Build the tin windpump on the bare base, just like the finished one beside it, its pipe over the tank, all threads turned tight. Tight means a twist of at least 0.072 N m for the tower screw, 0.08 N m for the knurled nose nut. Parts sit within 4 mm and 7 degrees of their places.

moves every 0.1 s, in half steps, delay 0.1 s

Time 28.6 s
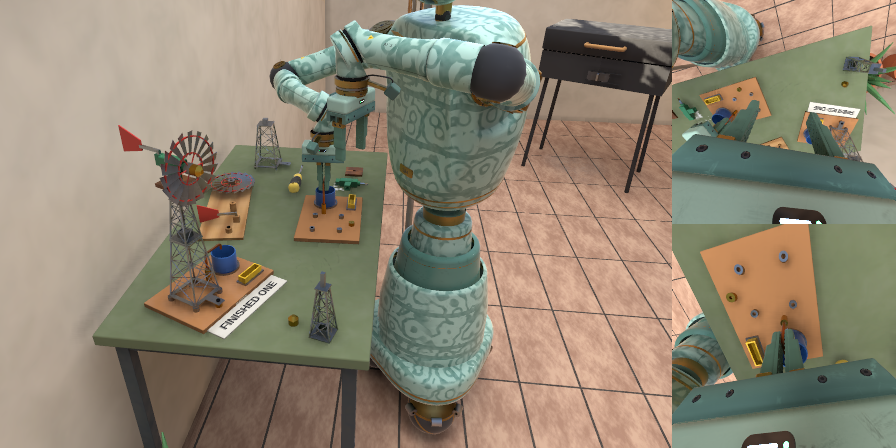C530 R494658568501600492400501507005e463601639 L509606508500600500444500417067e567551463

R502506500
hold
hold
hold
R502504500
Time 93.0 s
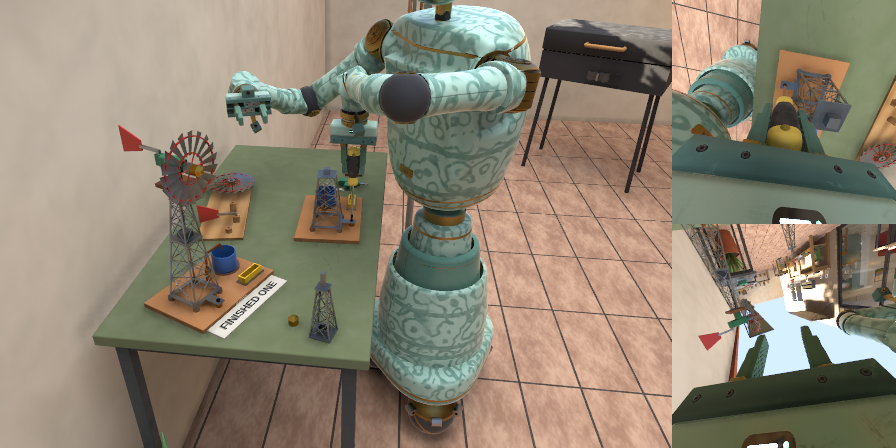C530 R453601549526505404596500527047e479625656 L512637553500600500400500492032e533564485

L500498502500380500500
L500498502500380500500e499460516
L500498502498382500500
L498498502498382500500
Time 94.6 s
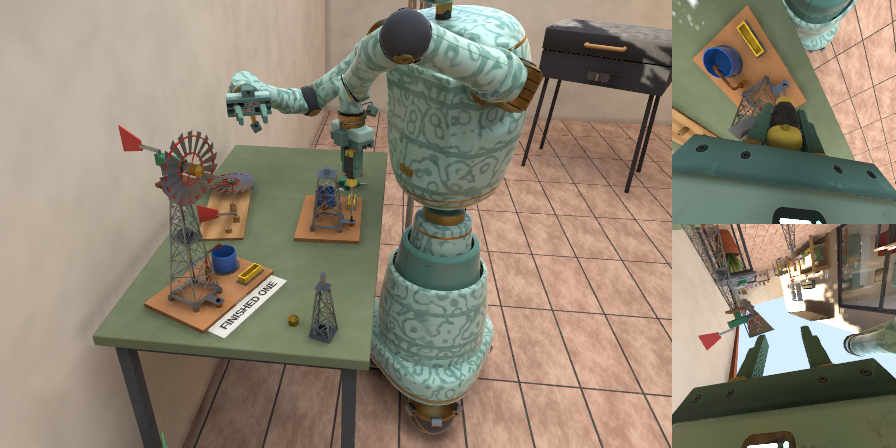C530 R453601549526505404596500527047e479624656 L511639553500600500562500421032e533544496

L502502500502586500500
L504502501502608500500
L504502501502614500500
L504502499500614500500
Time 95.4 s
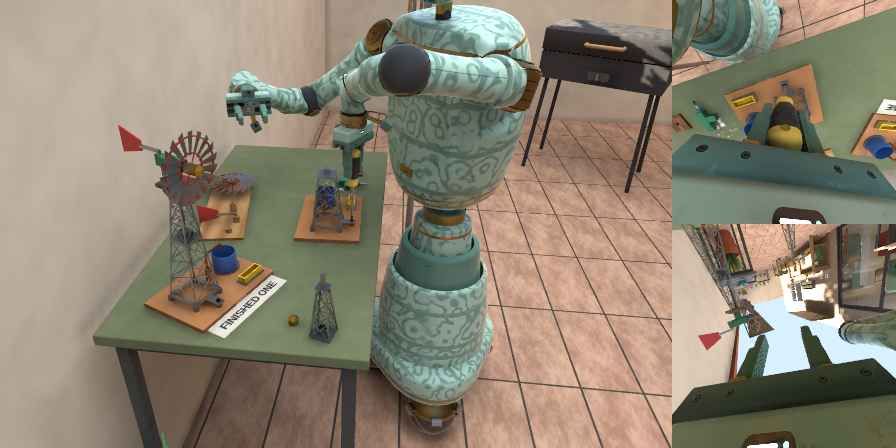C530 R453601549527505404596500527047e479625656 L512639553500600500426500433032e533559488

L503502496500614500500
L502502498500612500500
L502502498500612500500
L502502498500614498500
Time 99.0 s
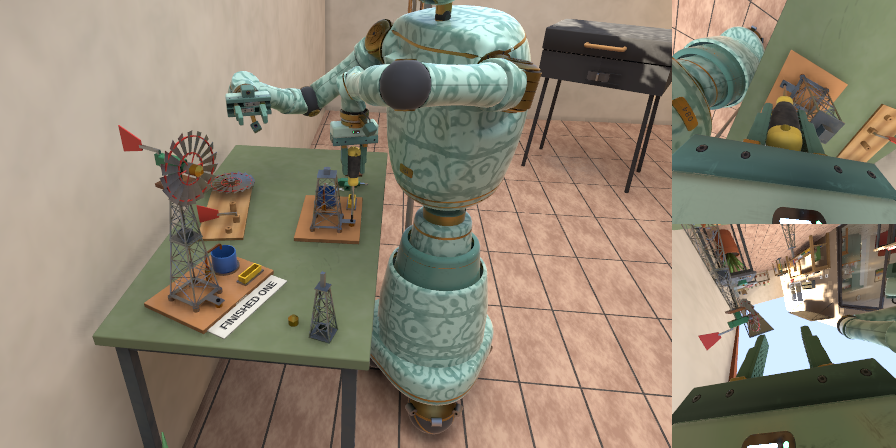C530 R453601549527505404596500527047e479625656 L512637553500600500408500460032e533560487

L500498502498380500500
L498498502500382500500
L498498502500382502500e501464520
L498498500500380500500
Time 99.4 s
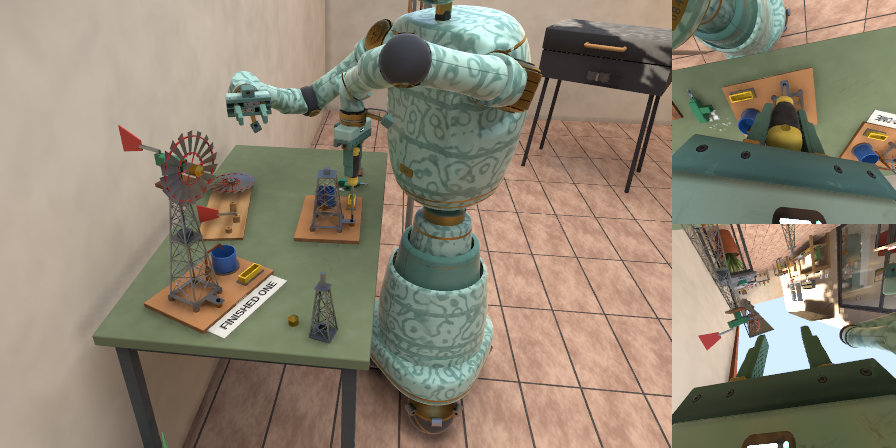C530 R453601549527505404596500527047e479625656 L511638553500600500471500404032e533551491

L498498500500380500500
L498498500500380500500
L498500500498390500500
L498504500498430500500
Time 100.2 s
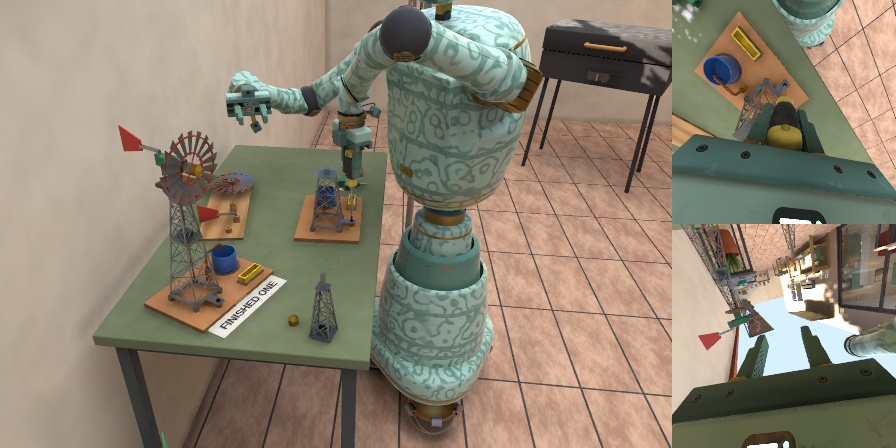C530 R453601549527505404596500527047e479625656 L511639553500600500537500407032e533545496

L504502501502610500500
L504502501500610500500
L504502501500608498500
L504502499500610498500
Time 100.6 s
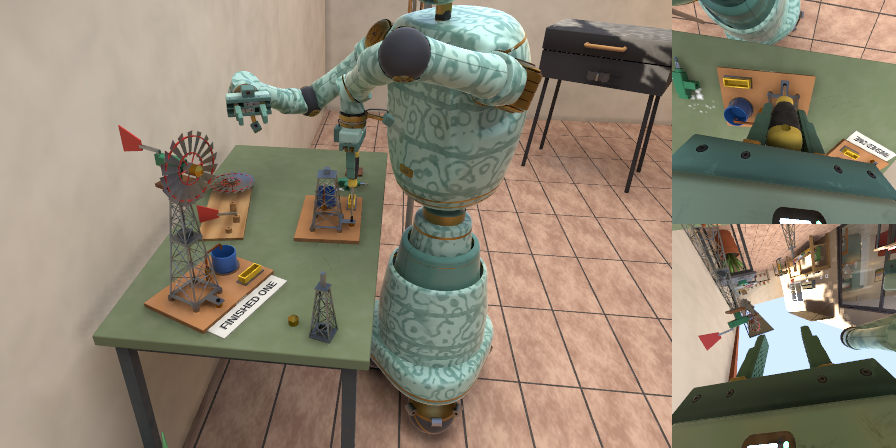C530 R453601549526505404596500527047e479625657 L511639553500600500461500408032e533553491

L504502499502610498500
L504502499502610500500
L504502499500610500500
L504502499500610500500
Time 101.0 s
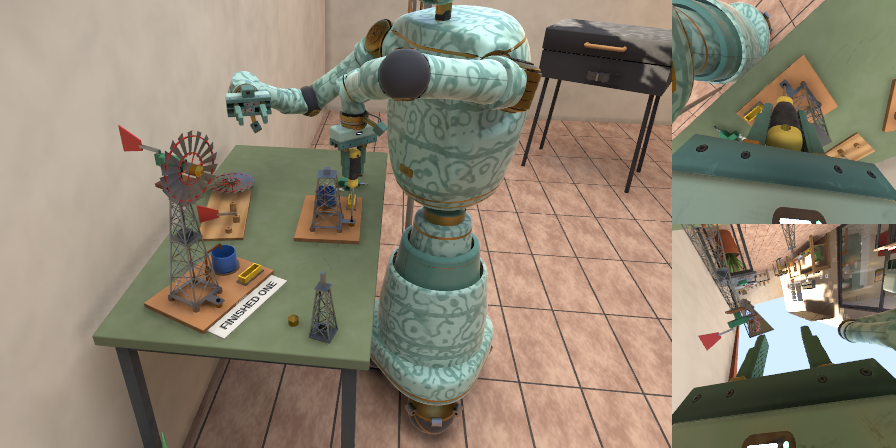C530 R453601549526505404596500527047e479625656 L512639553499600500407500462032e533561487

L503502496500602498500e502544486
L502502498500566498500
hold
L502502498500506500500
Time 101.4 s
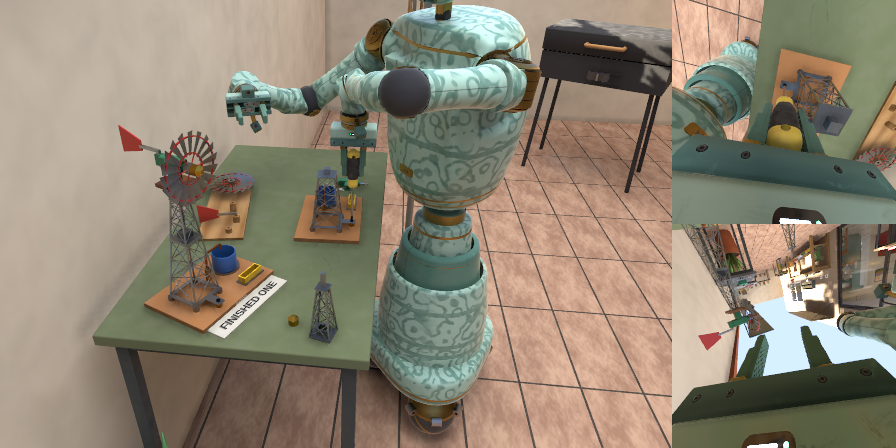C530 R453601549527505404596500527047e479624656 L512639553500600500400500510032e533566485

hold
hold
L502502500498534500500
L502502498498568500500
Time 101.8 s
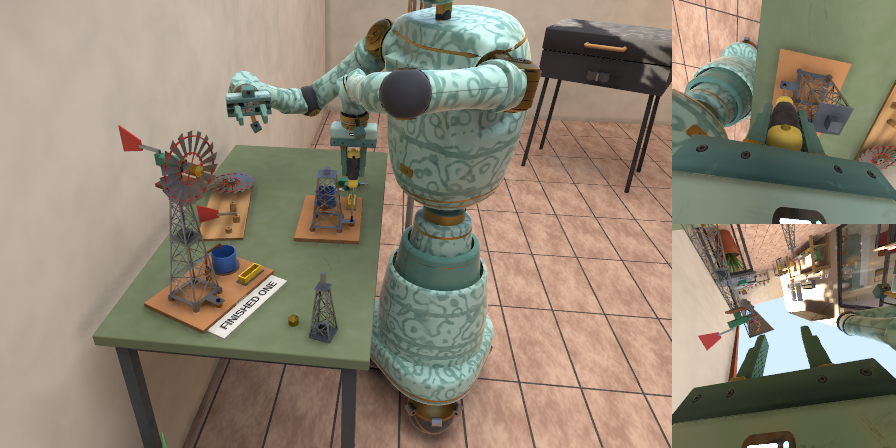C530 R453601549527505404596500527047e479624656 L512639553499600500402499519032e534567485

L502502498500582500500
L503502496500578498500
L502502498500552498500
hold
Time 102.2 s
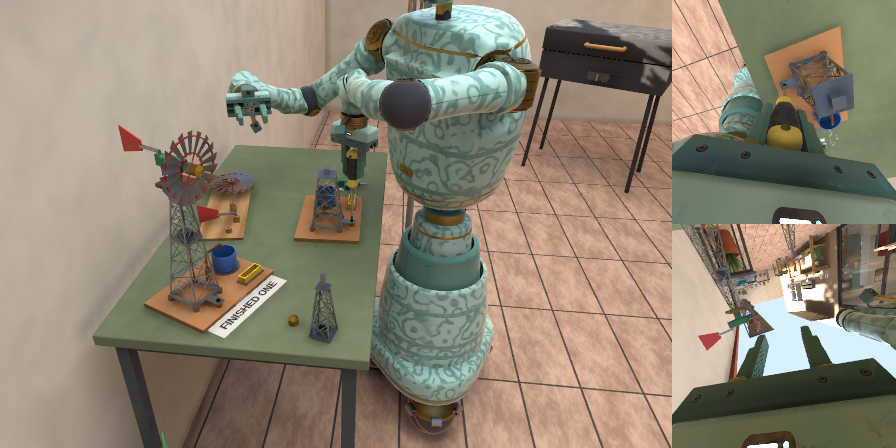C530 R453601549526505404596500527047e479624656 L512639553499600501423499564032e534572483

hold
hold
L502502498498534500500
L502502498500568500500
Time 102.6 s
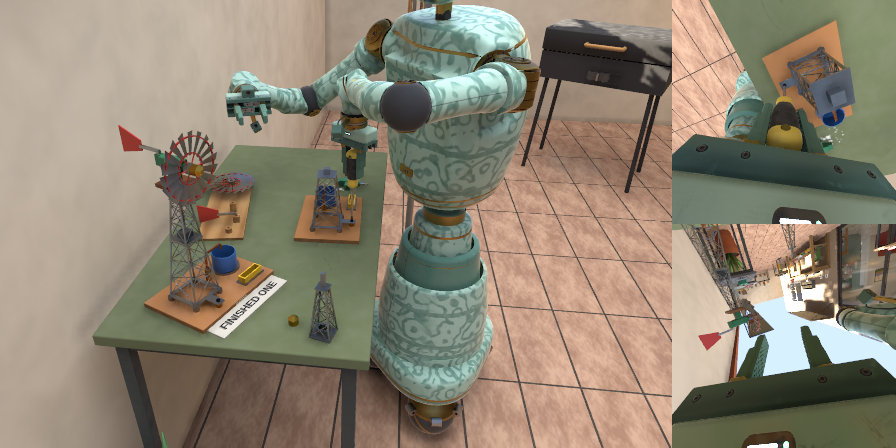C530 R453601549526505404596500527047e479624656 L512639553499600500430499572032e534573483

L500502498500584498500e503536496
L500502498500580498500
L502502498498552500500
hold
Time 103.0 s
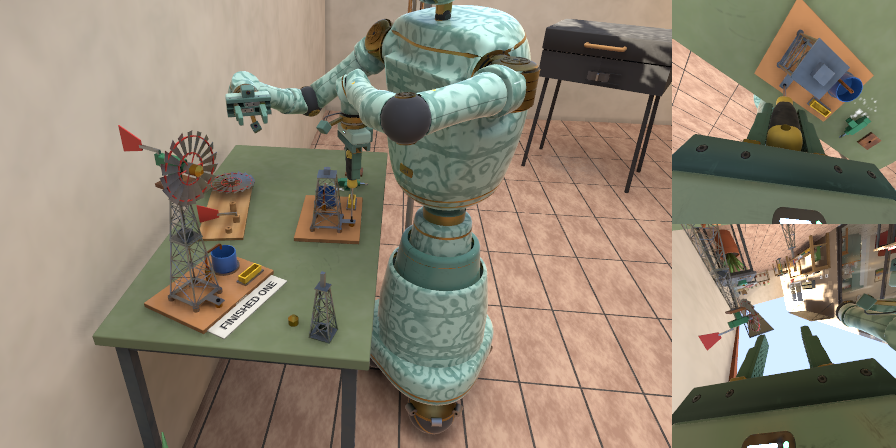C530 R453601549526505404596500527047e479624656 L512639552500600501473499596032e535578483

L502502498498506500500
hold
hold
R506508503500504502500 L502500498498498500500
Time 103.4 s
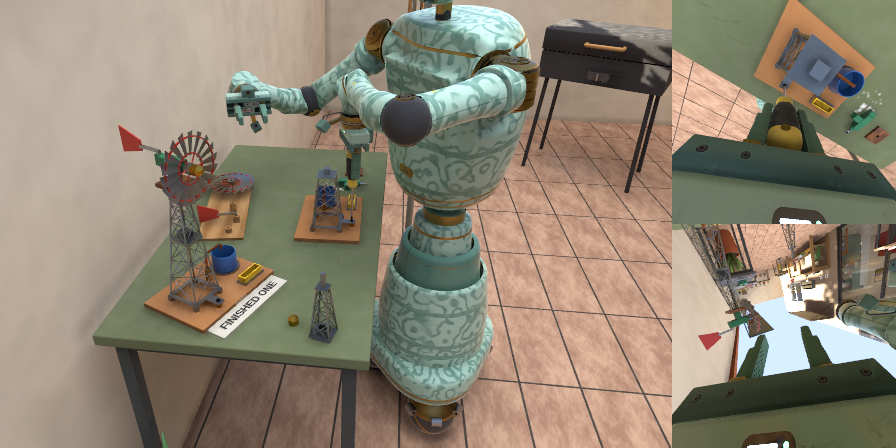C530 R453601549526505404596500527047e479624656 L512639552499600501475499597032e535578483

R511518506500508502500 L502498498498492500500
R520532512500516502500 L502492498498484498500
R528546517499524504504 L502484500498478498500
R536558525499532504500 L502472500498478500500
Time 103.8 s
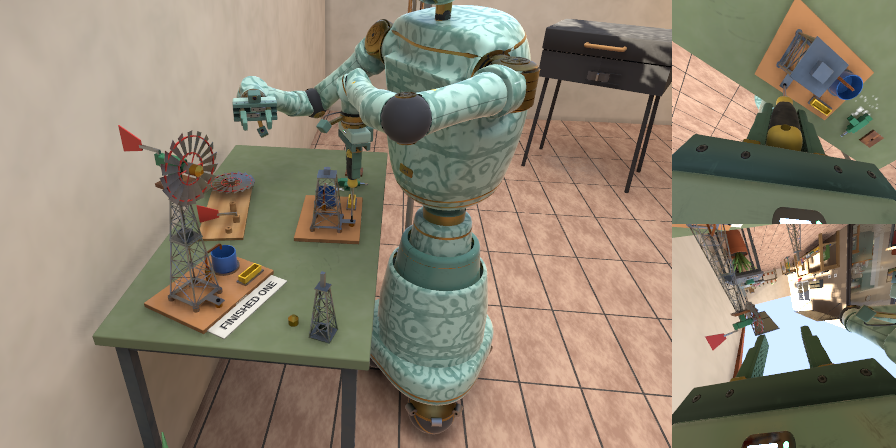C530 R456608551515505401599502515051e486629663 L512637552500600500465500594032e535576483

R541562531499536504500 L500458500500480500500
R543560536500538502500e587530562 L499444492500478500500
R542558538498536498500 L497434481500474500500
R538550537498532498500 L490430464500466500500
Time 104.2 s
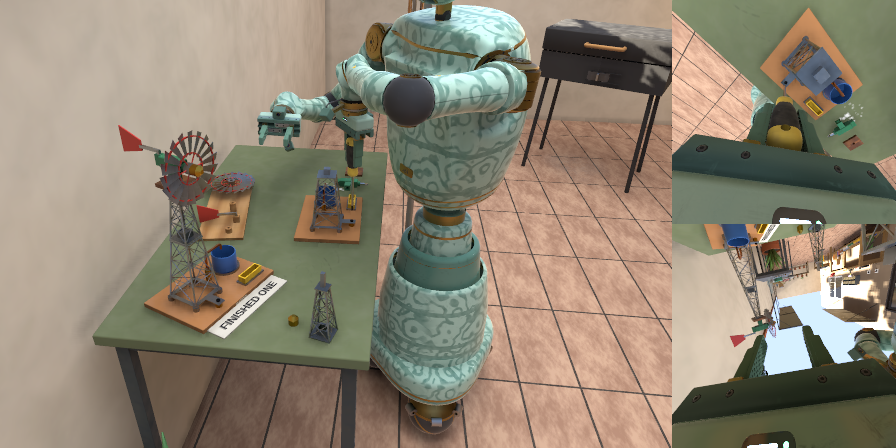C530 R464621559488505401599502488051e504635676 L512627550500600500450500587032e536566482

R535544534498526498503 L481432448498458500500
R524532524498518498500 L466444437498452500500
R514522515500512498500 L452460439500450502500
R507512507 L434478450500452502500
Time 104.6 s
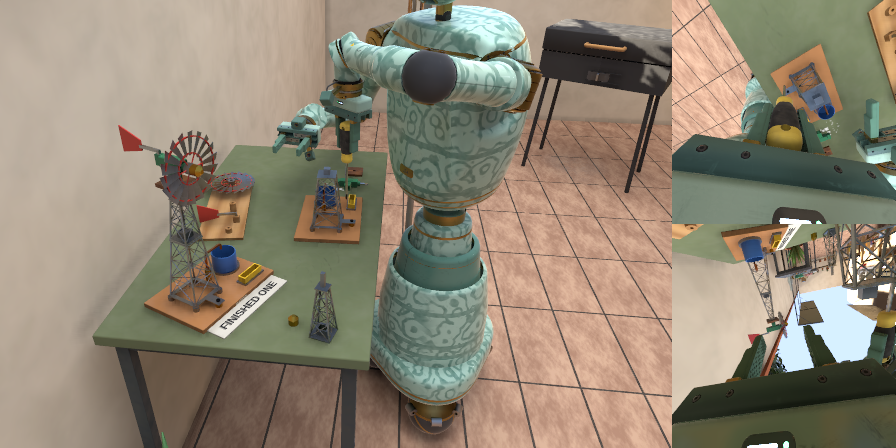C530 R469628564474505404596501474054e520639679 L505615539500600500424500565032e544556476

L418492468498456502500
L407508496498460502500
R500500500 L406520518498466502500
L408528537500472502500
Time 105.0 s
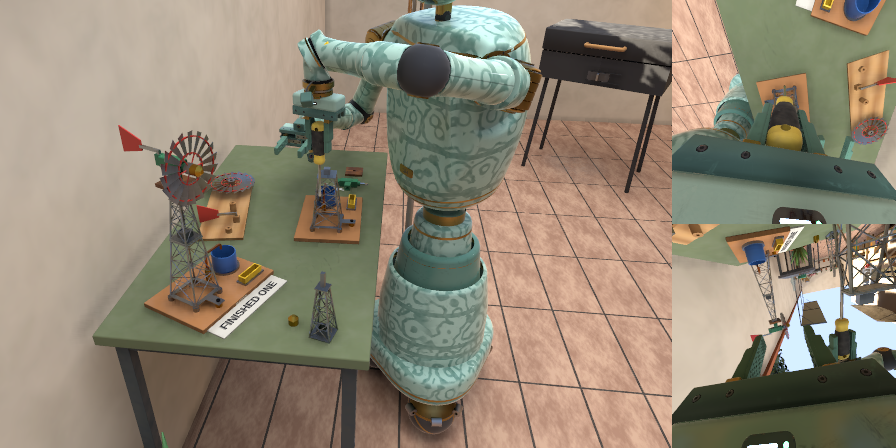C530 R470629565473505404596500473054e521639679 L487616536500600499409501540032e537556484

L415530548499478504500
L424530554499484504500
L434528552500490502500
L452522541500496502500
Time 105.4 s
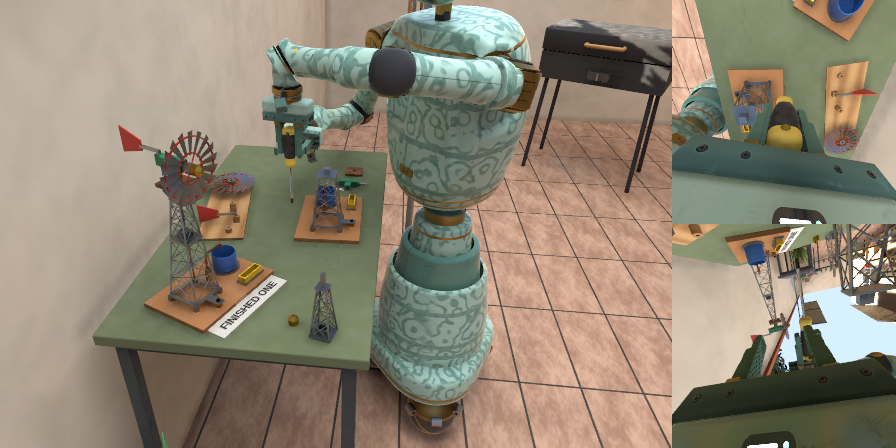C530 R470629565473505404596500473054e521639679 L470622546500600499404500528032e526561499

L471514525500498502500
L487506514
hold
hold
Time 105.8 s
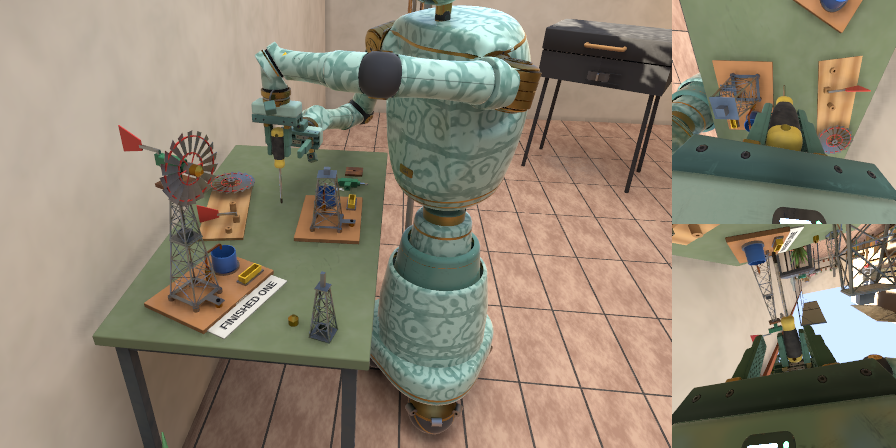C530 R470629565473505404596500473054e521639679 L466624549499600499404500527032e523563504

hold
hold
R499498494
R498496487500500498500
R496494475 L500500500
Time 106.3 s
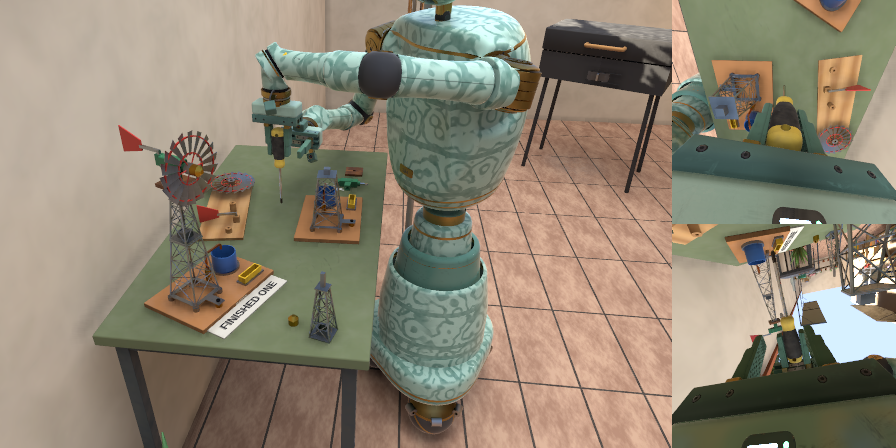C530 R469628563473505404596500473054e521640677 L466624550499600499404500527032e523563504

R496492465500502498500
R493492456e493526446
R494492454502500498500e487522445
R492494454502500498500e487518447
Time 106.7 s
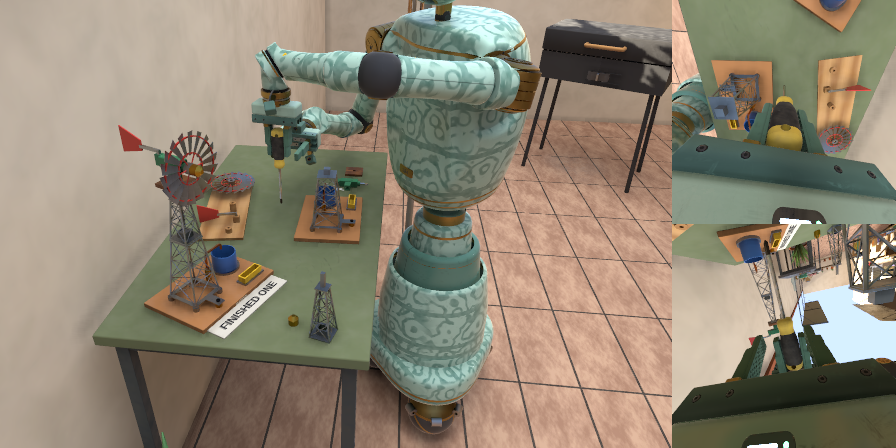C530 R468627555473506404596499473054e519646667 L466624550499600499404500527032e523563504

R491498458e497520445
R490500464e505518446
R493502468
R496500477
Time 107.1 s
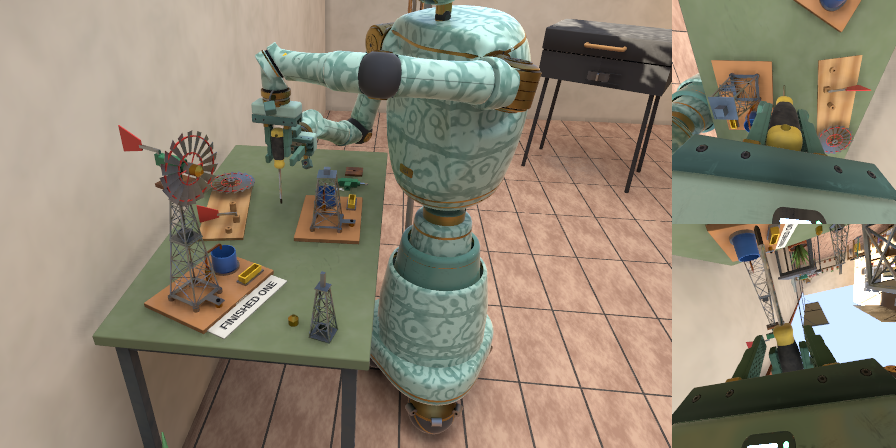C530 R466627547473507404596498472054e519649656 L466624550499600499404500527032e523563504

R498500487
R499500496
hold
hold
R500498500500500500460
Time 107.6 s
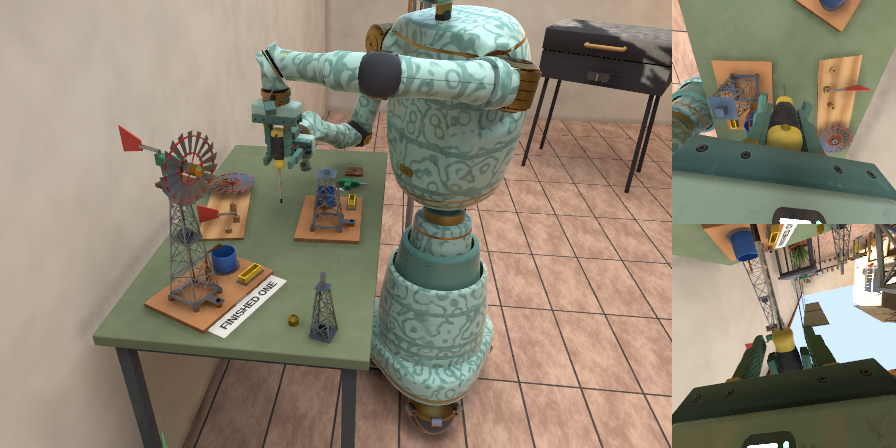C530 R465627545472507404596498472054e519649654 L466624550499600499404500527032e523563504

R500498500500500500460
R502500500500500500461
hold
hold
hold
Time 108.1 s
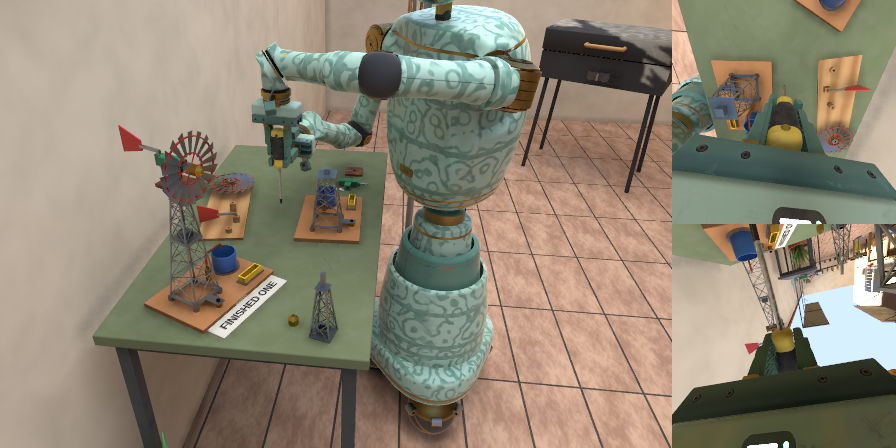C530 R465627545473507404596498472027e519649654 L466624550499600499404499527032e523563504

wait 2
L502498500500500500517
hold
R500498500
hold
L500494500
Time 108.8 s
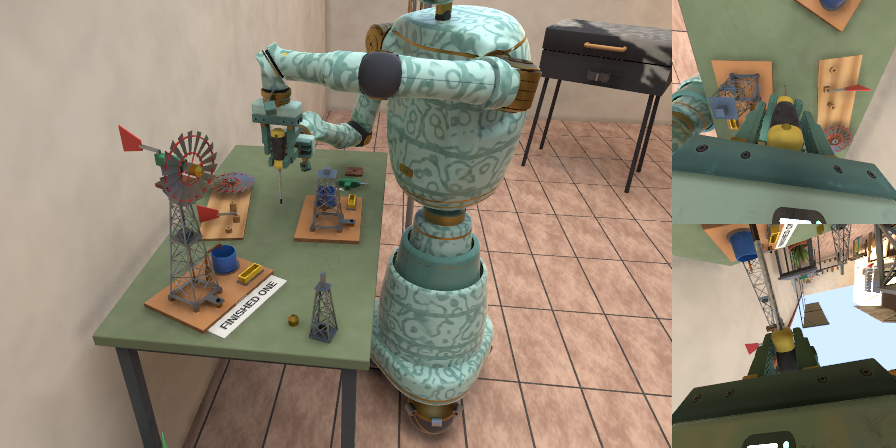C530 R465627545473507404596498472027e519649654 L466624550499600499404499527049e523563504

L500486500
L502474500
L502460502
L502448502
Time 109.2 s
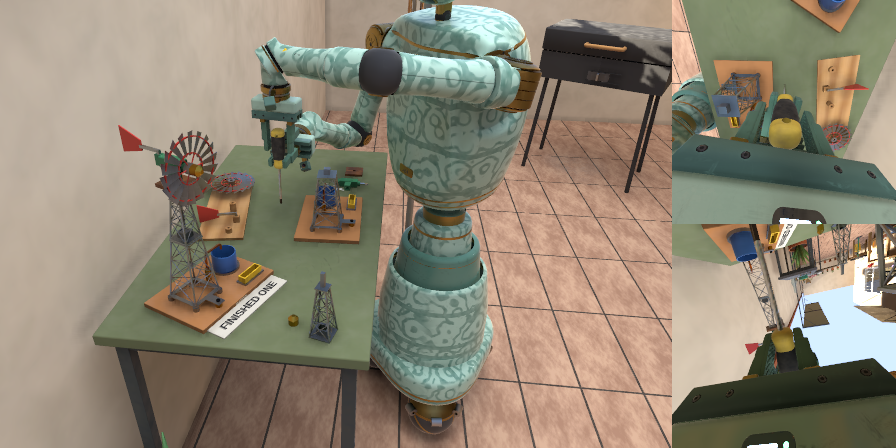C530 R465627545473507404596498472027e519649654 L466619550499600499404499527049e524560504

L502442502
L502442500
L500446500
L500454500
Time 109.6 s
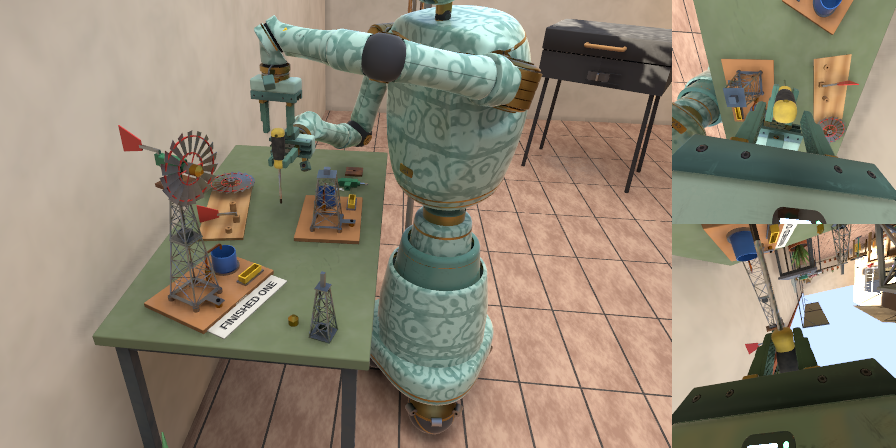C530 R465627545473507404596498472027e519649654 L466607550499600499404499527049e525554506

L502466502
R505498507 L502480500
R509494518
R516490537500498500500 L506500503
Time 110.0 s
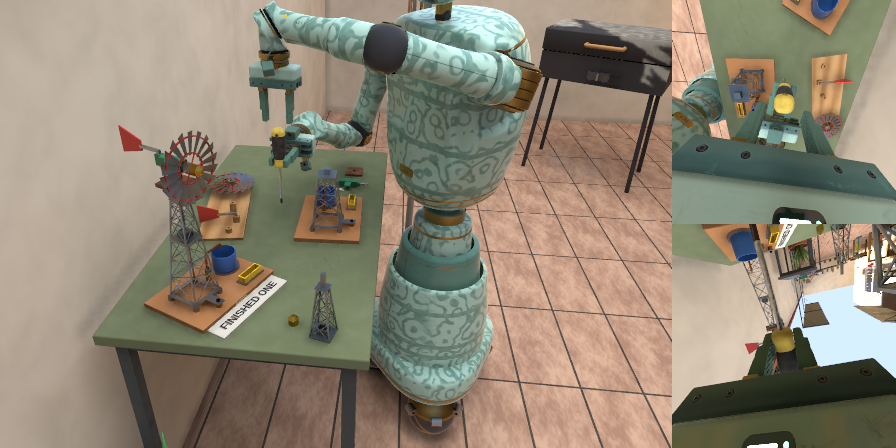C530 R466627547472507404596498472027e519649655 L467603550499600499404500527049e526551507

R524484559500496500500 L516506511498500500500
R529482578500492500500e508468595 L533512520494502499500
R529480590498490500500e501448614 L552518529488504498500
R522482593498488500500e498434617 L567528536486504498500
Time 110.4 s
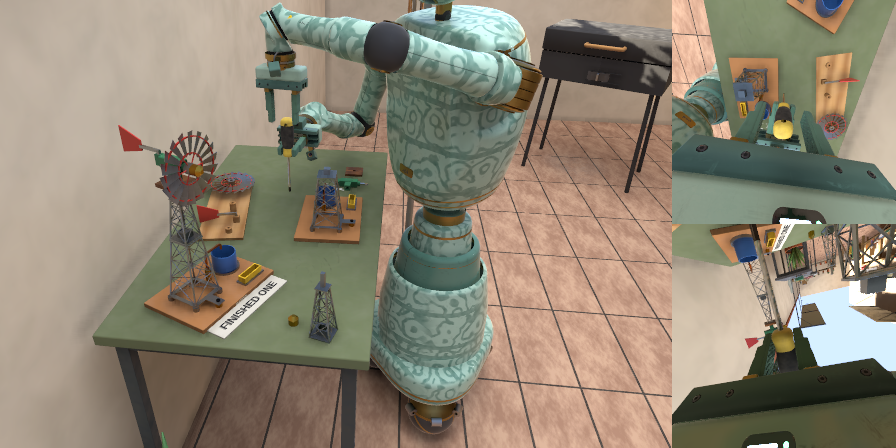C530 R471624562477507403597498477027e521643673 L473605553500600495404501528049e526550506

R511486587500488502500 L574536539489502496500
R500490581500488502500 L581536536494502497500
R488492581500490500500 L583530535502500500500
R476494583500490500500e524470537 L583520535508498501500
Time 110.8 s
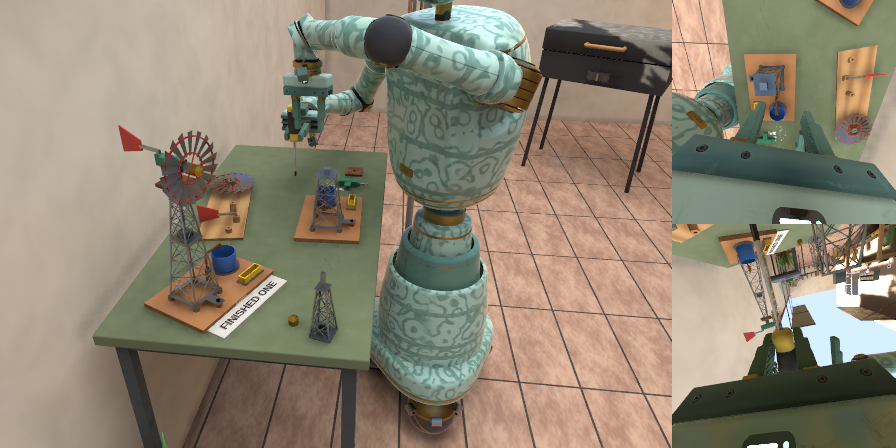C530 R472622580485508401599498485027e522629692 L489613561500600490404503529049e527548505

R463498585498488500500 L579506536512496502500
R451502585498488500500 L563498533512496500500
R439502583498490500500 L544496526510496500500
R430506577500492500500 L526496517506498499500
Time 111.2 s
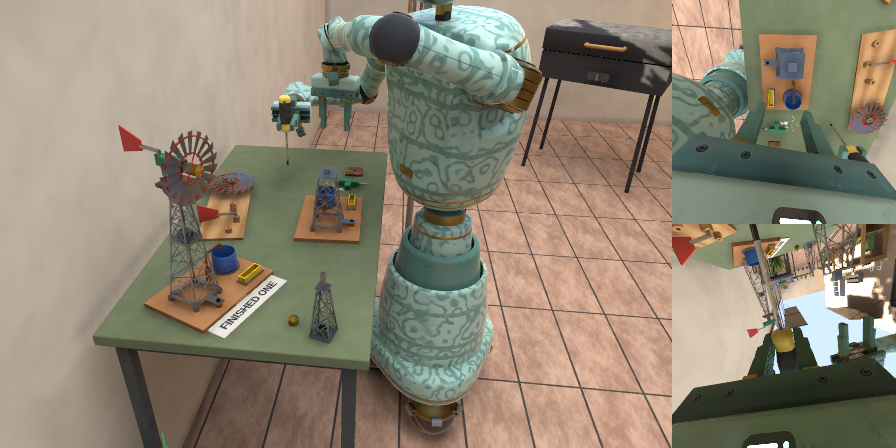C530 R463622597493507400600498493027e524626695 L502613568499600497404499527049e529546502

R422508574500494500500
R419510567500496500500
R421510557
R435508546500500500500e457492489
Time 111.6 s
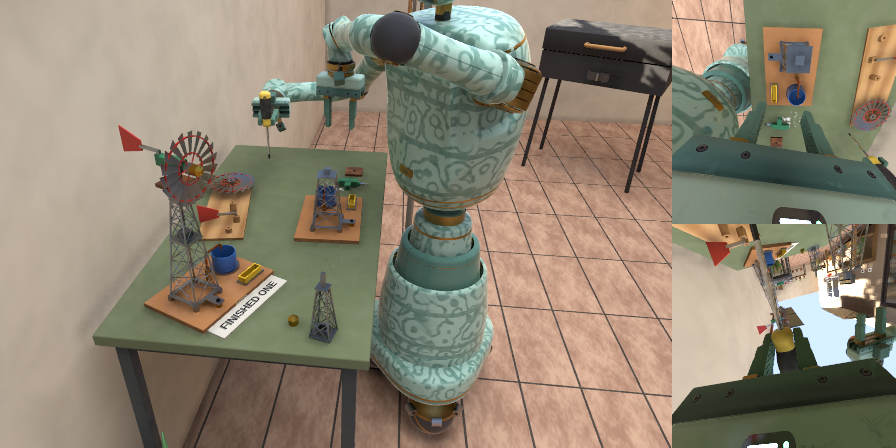C530 R447624611497507400600498497027e514622696 L504613569499600499404499527049e530546502

R454506531
R475504516
R491500507
hold
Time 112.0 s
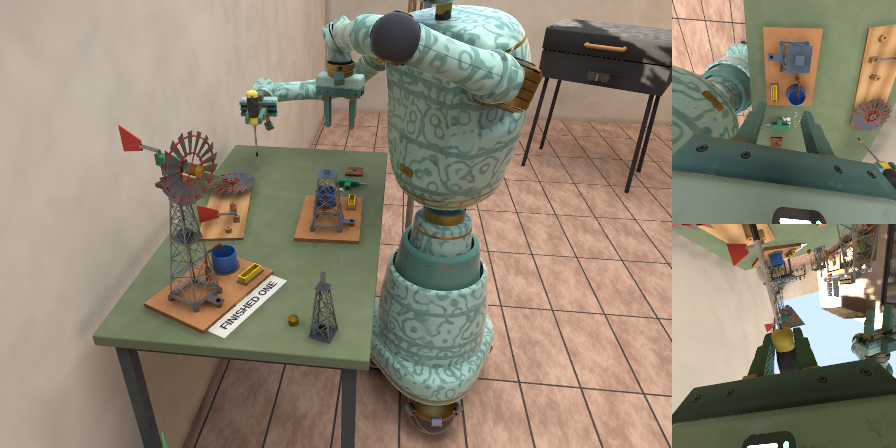C530 R440625616497507400600498497027e510621694 L504613569499600499404500527049e530546502

hold
hold
R500500500 B501503500
B502511500
B504523500
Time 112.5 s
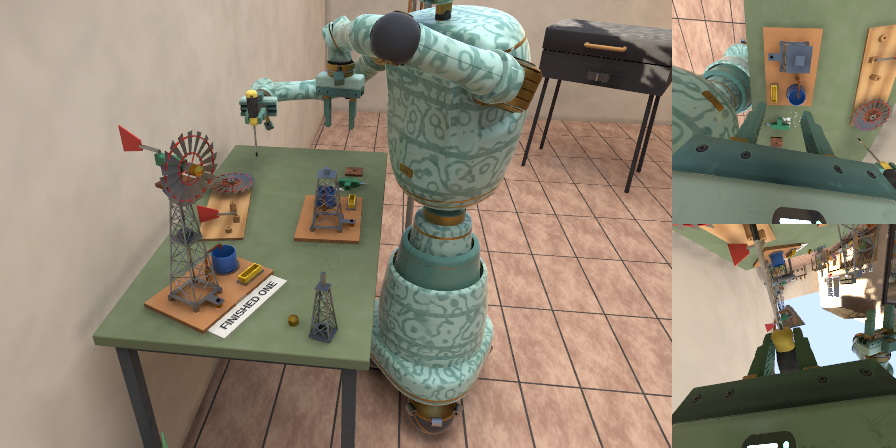C530 R440626615497507400600498497027e511621692 L504613568499600498404500527049e530546500

B506536501
B508547501
B509555500
B511561500
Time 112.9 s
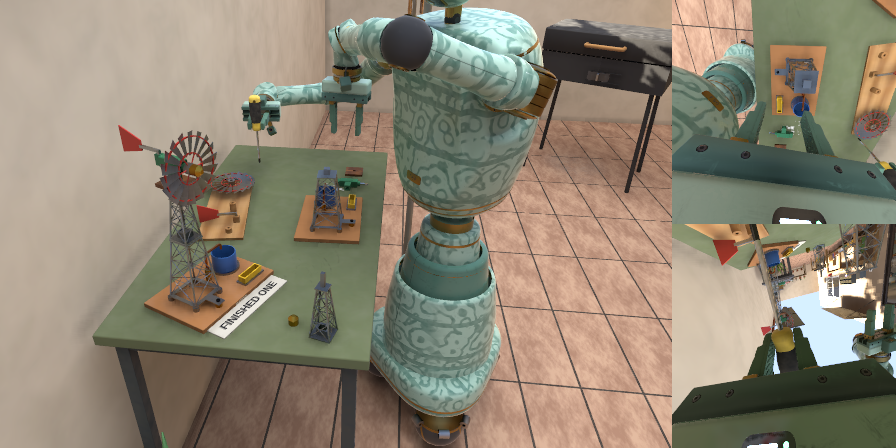C530 R446626599497507400600498497027e517621675 L509613552499600499404500527049e537546482

B511565500
B511565500
B511563500
B510558500
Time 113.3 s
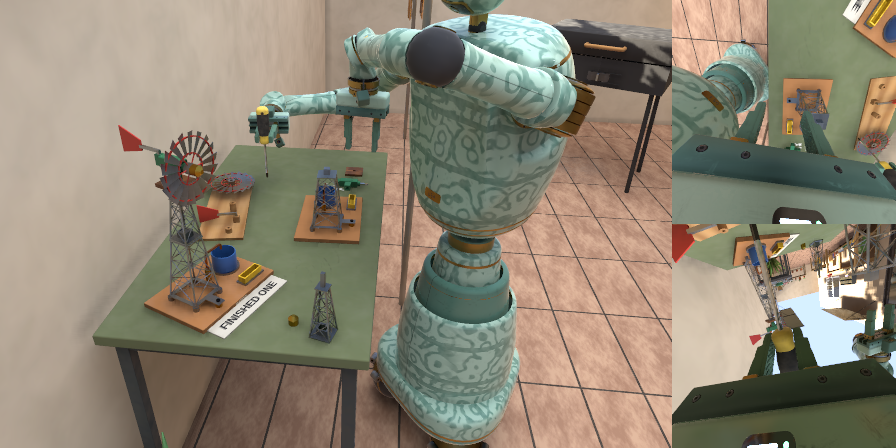C530 R455625573497507400600498497027e526621649 L519613526499600499404500527049e546546457

B509551500
B507541501
B505529501
B503516500
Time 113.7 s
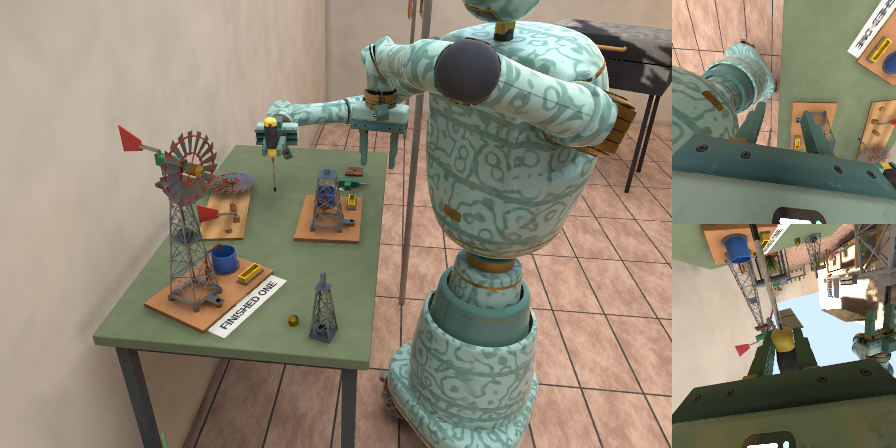C530 R462625554497507400600498497027e532621632 L525613507499600499404499527049e552546440

hold
hold
hold
hold
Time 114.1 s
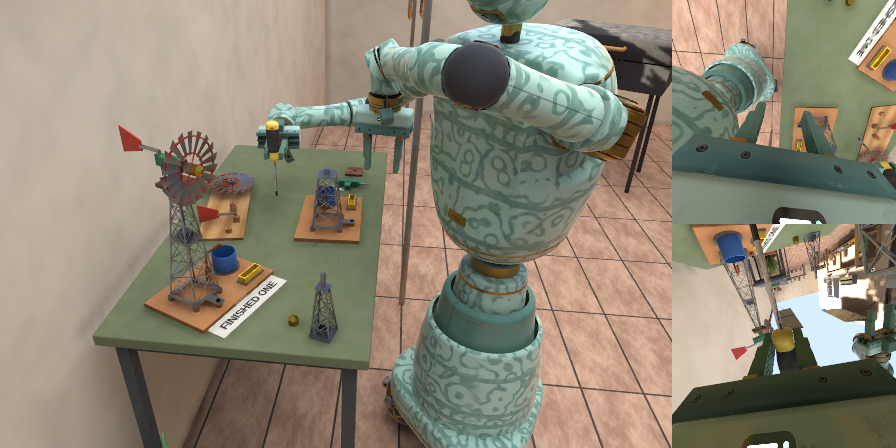C530 R462626552497507400600498497027e533621631 L526613505499600499404500527049e552546438

hold
hold
hold
R490500500506500501500
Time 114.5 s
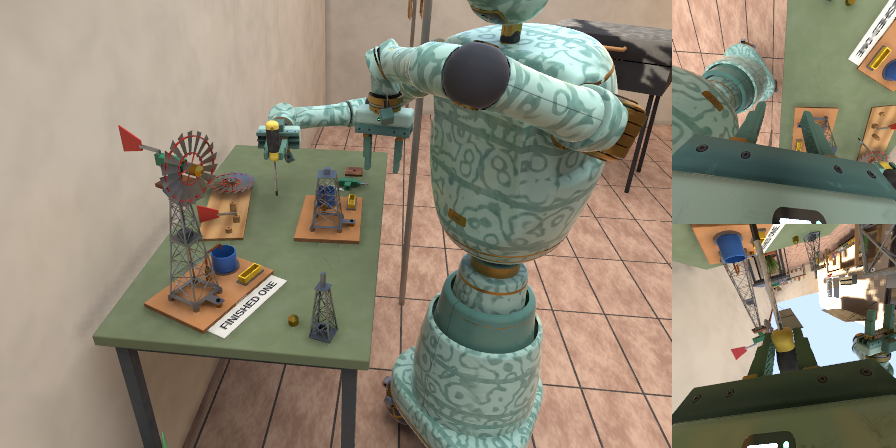C530 R463626552497507400600498497027e533621631 L526613505499600499404500527049e552546438

R475502502512500500500
R454506506525500498500
R437510511535500498500
R432510519543502499500
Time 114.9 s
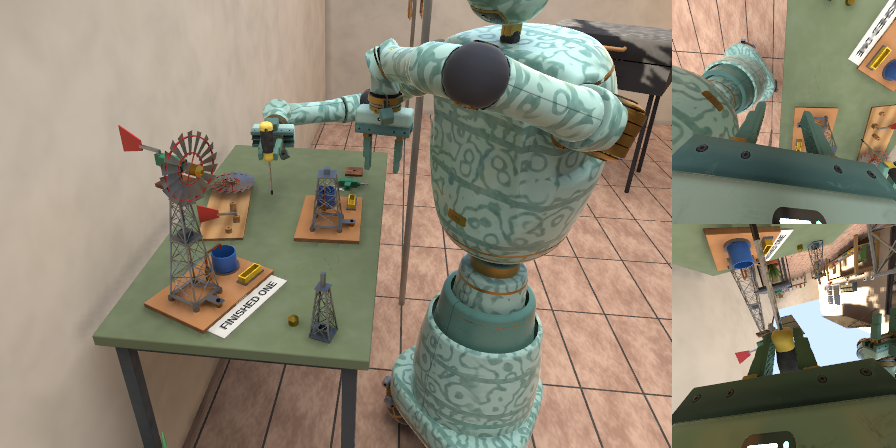C530 R456627552498519402600498497027e523614631 L526613505499600499404500527049e552546438

R436514530547502500500
R447516539549502498500
R457516549549502498500
R472518556549502498500
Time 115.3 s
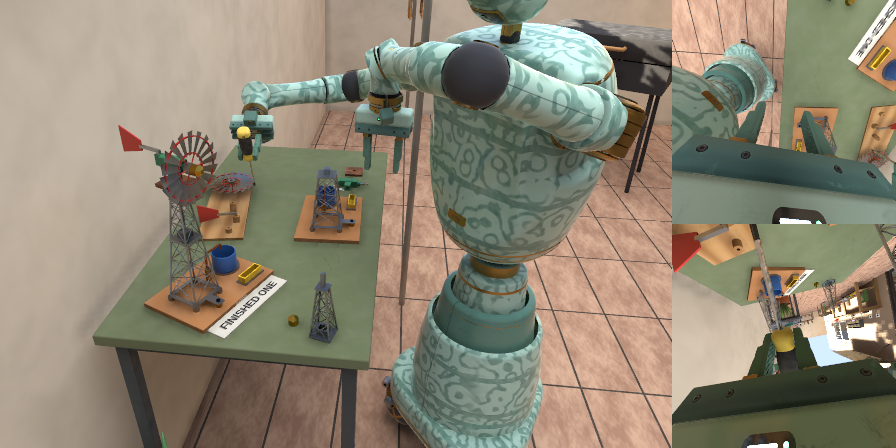C530 R443630558498550413600498496027e512600630 L526613505499600499404500527049e552546438

R485520562549502498500
R498522569551502499500
R508522572551500499500
R517524576549500498500
